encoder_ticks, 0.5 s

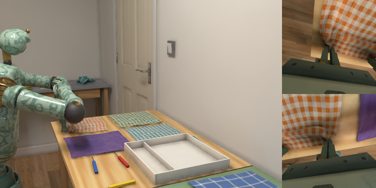R joints 90 31 -80 131 -143 124 54, 386 -90 20, -2 1 -100, 1 -100 -1, 2. L joints 91 27 -81 126 -142 123 55, 395 73 19, -3 0 -100, 1 -100 0, 8. Torso joints 166. Base. Camera 199 -1601 521, 37 90 -21, 92 -38 -1
3071,2399,1139,3533,421,3458,2661,2,3084,2359,1128,3486,430,3453,2673,8,166,0,0,2048

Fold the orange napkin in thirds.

3061,2404,1127,3543,401,3448,2670,14,3074,2364,1115,3497,413,3444,2683,24,166,0,0,2048
